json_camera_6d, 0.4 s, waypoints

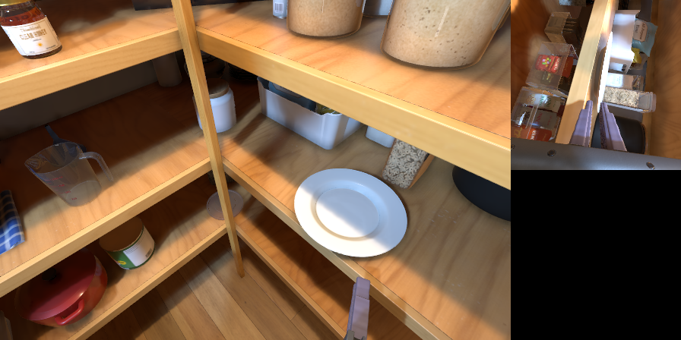R 207 232 509, 40 -54 74, 1 -80 -59, 14. Camera 565, -6 -71 -71
{"arm": {"position": [0.207, 0.232, 0.509], "rotation": [-0.918, -0.241, 0.315, 0.007, -0.804, -0.595], "gripper": 0.014}}

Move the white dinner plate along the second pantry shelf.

{"arm": {"position": [0.199, 0.187, 0.565], "rotation": [-0.948, -0.183, 0.259, -0.006, -0.805, -0.593], "gripper": 0.014}}
